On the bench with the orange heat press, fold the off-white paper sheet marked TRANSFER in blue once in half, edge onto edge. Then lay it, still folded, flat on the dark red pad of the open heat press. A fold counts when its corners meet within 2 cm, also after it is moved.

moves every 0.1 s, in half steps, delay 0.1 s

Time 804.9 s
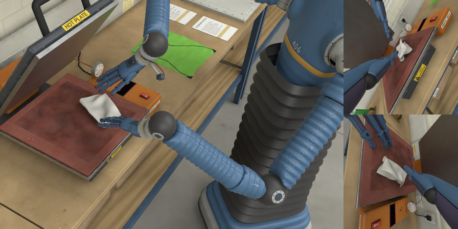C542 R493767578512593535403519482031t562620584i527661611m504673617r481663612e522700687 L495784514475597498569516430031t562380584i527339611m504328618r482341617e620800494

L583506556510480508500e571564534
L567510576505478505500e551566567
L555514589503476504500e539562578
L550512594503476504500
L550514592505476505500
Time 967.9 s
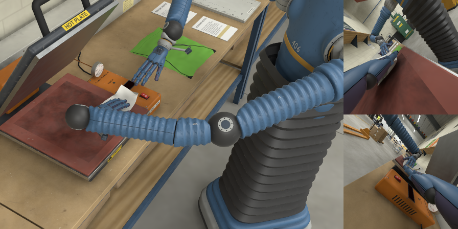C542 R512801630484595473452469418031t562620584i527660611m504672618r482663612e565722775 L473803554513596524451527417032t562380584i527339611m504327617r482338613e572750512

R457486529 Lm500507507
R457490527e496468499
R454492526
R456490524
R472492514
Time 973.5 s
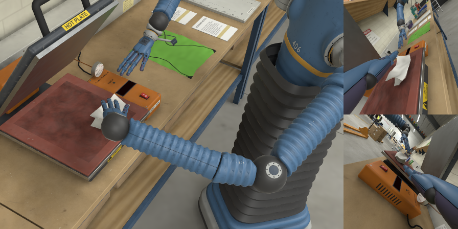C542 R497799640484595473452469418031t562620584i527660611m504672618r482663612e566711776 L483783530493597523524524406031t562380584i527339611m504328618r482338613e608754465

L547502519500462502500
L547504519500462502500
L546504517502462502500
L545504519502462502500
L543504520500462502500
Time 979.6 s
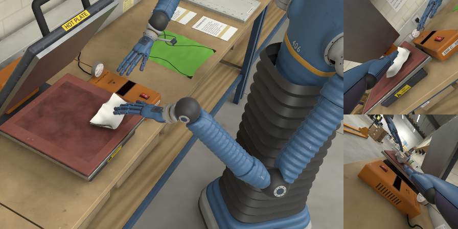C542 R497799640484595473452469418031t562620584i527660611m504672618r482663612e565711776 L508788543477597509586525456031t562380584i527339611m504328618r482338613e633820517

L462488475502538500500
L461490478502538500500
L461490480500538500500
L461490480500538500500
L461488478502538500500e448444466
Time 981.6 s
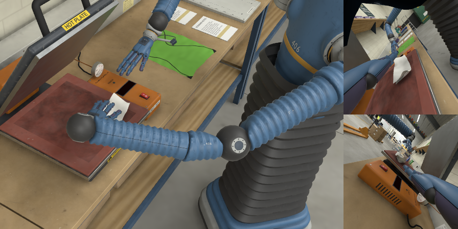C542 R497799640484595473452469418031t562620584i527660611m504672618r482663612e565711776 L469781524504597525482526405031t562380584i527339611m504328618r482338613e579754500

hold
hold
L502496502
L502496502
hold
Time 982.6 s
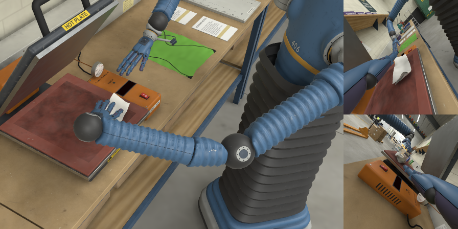C542 R497799640484595473452469418031t562620584i527660611m504672618r482663612e565711776 L472782525501597525492525403031t562380584i527339611m504328618r482338613e585761495

L547504511502464502500
L546506513502464502500
L544506513502462500500
L544504513500462500500
L546504513500464500500e562548485
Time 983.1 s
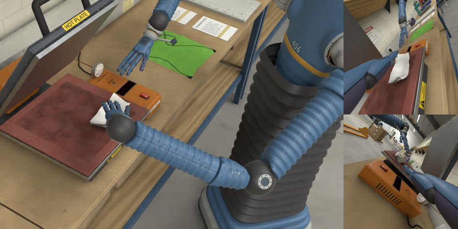C542 R497799640484595473452469418031t562620584i527660611m504672618r482663612e566711776 L484784529492597523529524408031t562380584i527339611m504328618r482338613e608781483

L546506513500464502500
L546506513502464502500
L546506513502464500500
L544506513500464500500
L542504514500466502500
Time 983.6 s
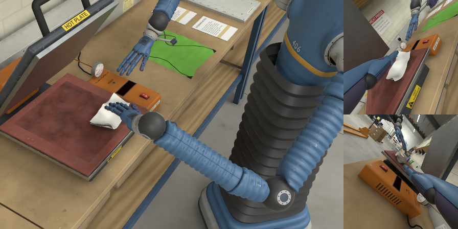C542 R497799640484595473452469418031t562620584i527660611m504672618r482663612e565711776 L496786533484597519559525423031t562380584i527339611m504328618r482338613e625791479

L533508513500470502500
L523512514500476500500
L509518514500486500500
L497520513500494500500
L490524512500496500500
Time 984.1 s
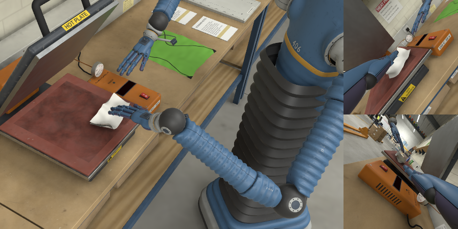C542 R497799640484595473452469418031t562620584i527660611m504672618r482663612e565711776 L501790536480597515574525437031t562380584i527339611m504328618r482338613e632797479

L488522513
L492520510500498500500
L493518508
L497516505
L500512502
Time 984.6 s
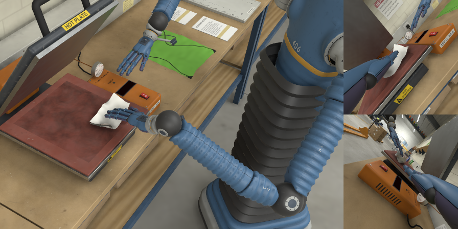C542 R497799640484595473452469418031t562620584i527660611m504672618r482663612e565711776 L498796539480597514575525439031t562380584i527339611m504328618r482338613e631799482

L502510500
L502510498
L502510498
L502510500
L502510500
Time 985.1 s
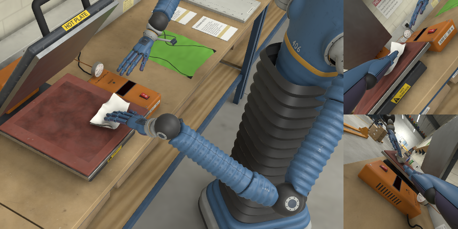C542 R497799640484595473452469418031t562620584i527660611m504672618r482663612e565711776 L498800539480597514575525439031t562380584i527339611m504328618r482338613e633800483

L502510500
L502510500
L502510500
hold
hold
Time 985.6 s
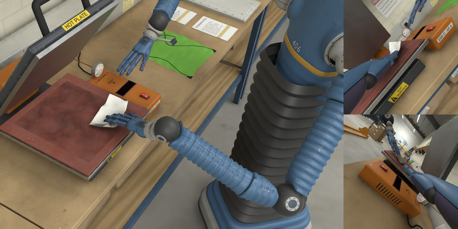C542 R497799640484595473452469418031t562620584i527660611m504672618r482663612e565711776 L497803540479597515575525439032t562380584i527339611m504326616r482338612e634802484

hold
R503494495502500500500
R508476478507500496500 Lm500502503
R511458457515500493500 Lm500503503
R513448444518500490500 Lm500503504
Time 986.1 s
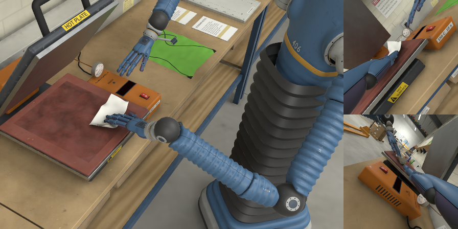C542 R498796637486596476451473417031t562620584i527660611m504672618r482663612e564710775 L497803540479597515575525439033t562380584i527339611m504326616r482338612e634802484

R514446442518500490500
R515446446518500490500e454450444 Lm500504504
R514448448518500490500e455444440 Lm499504505
R513448446516500490500
R511448445518500490500 Lm499505505
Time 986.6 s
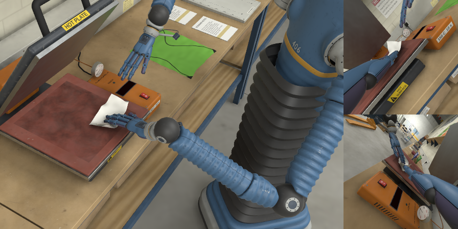C542 R501784624496600493449492414031t562620584i527660611m504672618r482663612e552697761 L497803540479597515575526439033t562380584i527339611m504326616r482338612e633802484

R505454444520500490500 Lm500505505
R496464444522500487500 Lm500505505
R490470445524500487500
R488470443524500487500
R488470443522500487500e461464400
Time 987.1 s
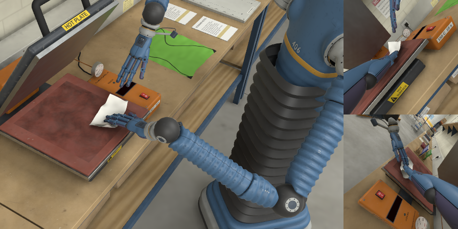C542 R500773609509599515450517415031t562620584i527660611m504672618r482663612e538683736 L497803540479597515575526439032t562380584i527339611m504327617r482338612e633802484

R489474445520500488500 Lm500505506
R492492461515500493500
R497514478
R498522492502500500500
R497522496
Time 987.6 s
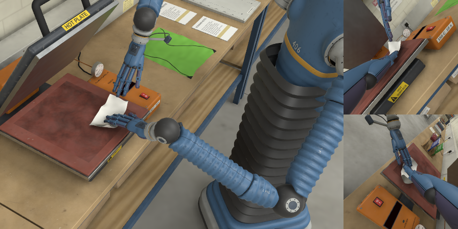C542 R499773600515596525451529418031t562620584i527661611m504672618r482663612e533679721 L497803539479597515575526439032t562380584i527339611m504327617r482338612e634802484

R499520496 Lm499506506
R501518496
R502514498
R502512502
R502508502 L502500500498498498500
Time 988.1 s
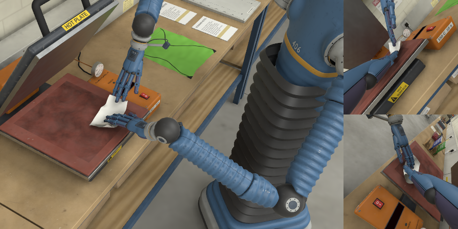C542 R498779600515596525451529418031t562620584i527661611m504672618r482663612e531682719 L497803540479597515575526439032t562380584i527339611m504328617r482338612e634802484

R503508504 Lm500506506
R502508502
R502510502e496504493
R502510502 Lm500505506
R502508502
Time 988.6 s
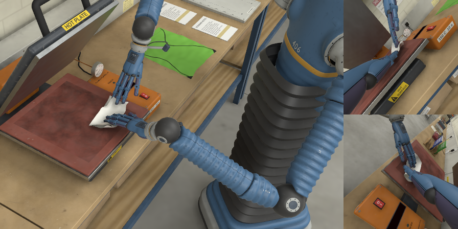C542 R498782600515596525451529418031t562620584i527661611m504672618r482663612e531683719 L497803539478596515575526439031t562380584i527339611m504328617r482338612e634802484

R502510502
R502510502m501501499
R503510504
R503508504
hold
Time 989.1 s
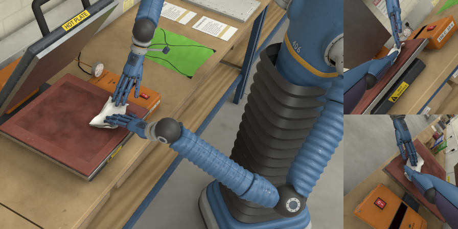C542 R498784600515596525451529418031t562620584i527661611m504673617r482663612e531684719 L497803539478596515575526440032t562380584i527339611m504328618r482338612e634802484

hold
R502498500i501500500m500499500 Lm501505506
Rm499499500
hold
R502494502 L502496502
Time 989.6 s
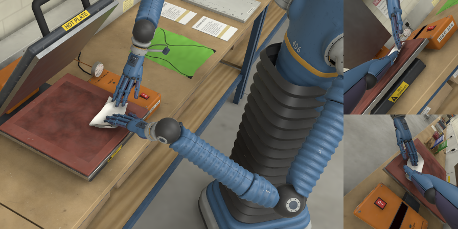C542 R498785600515596525451529418031t562620584i527661610m504673617r482663612e531685719 L497803539478596515575527440032t562380584i527339611m504328618r482338612e634802484

R500490502i500499501 L502492502
R500488500 L502490502
R502488500 L502488502m501504504
R504488499 L502488502
R502486502 L502488502m500502501
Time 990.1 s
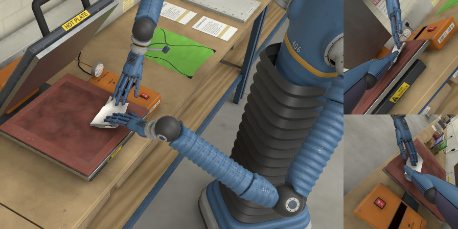C542 R498783600515596525451529418031t562620584i527660611m504672617r482663612e531684719 L497801539479597514575525439030t562380584i527339611m505332622r482338613e633801484

R502486502 L502488500m500500499
R502488502 L502486500m499497496
R502490500 L502486502m499496496
R502488500 L502488502
R502488500 L502488500m500498498
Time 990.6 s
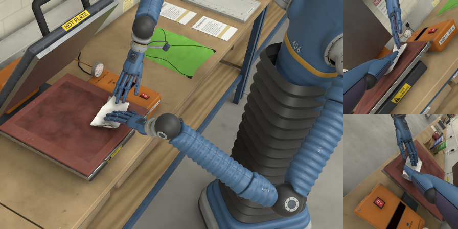C542 R498781600515596525451529418031t562620584i527660611m504672617r482663612e531683720 L498799540479597514575525439031t562380584i527339611m504329618r482338613e632800483

R502488502 L502486500
R502488502 L502486500
R502486502 L502488502
R502484500 L502488502
R504482501 L502484500
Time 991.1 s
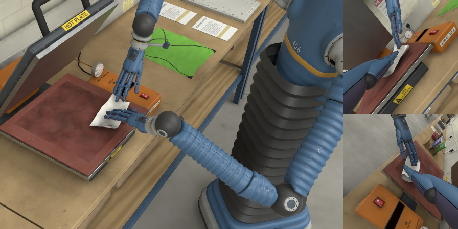C542 R498778601515596525451529418031t562620584i527660611m504672617r482663612e532682720 L498797539479597514575525439032t562380584i527339611m504328617r482338613e631800483

R505476505 L507478494500502500500
R506470507e505486503 L516472487500504500500
R506466509 L519468484500504500500
R506468511 L519468484500504500500
R508480527493500504500 L511472483500508500500
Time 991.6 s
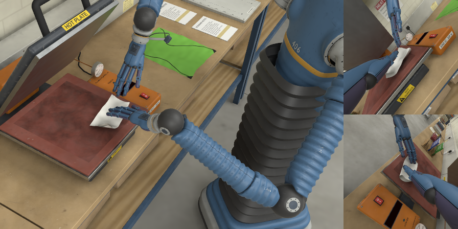C542 R499771602515596525451529418031t562620584i527660611m504672617r482663612e534678723 L501790536480597515574525437032t562380584i527339611m504328617r482338613e632797480

R509498545486500509500 L499476484500514500500
R510514559480500512500 L481480486500524500500
R514522565478500513500 L467482487500534500500
R512526567476500513500e542540595 L459488488502538498500
R512528565476500513500e546544593 L458488486502538500500
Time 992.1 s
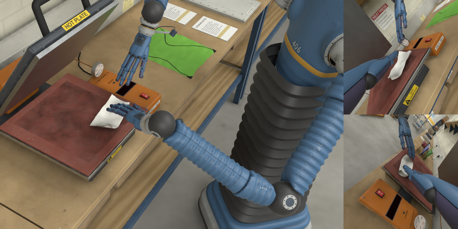C542 R501775616504600508449509414031t562620584i527660611m504672617r482663612e543685746 L495786532484597519556525421032t562380584i527339611m504328617r482338613e623790479

R506534560478500513500e543550581 L460488484500538500500
R501542553480500510500e539554568 L460488484500538500500
R496546548480500510500e537554558 L460490484500538500500
R493548546480500510500e538550555 L458490484500538500500
R493550546482500512500 L458490484500538500500
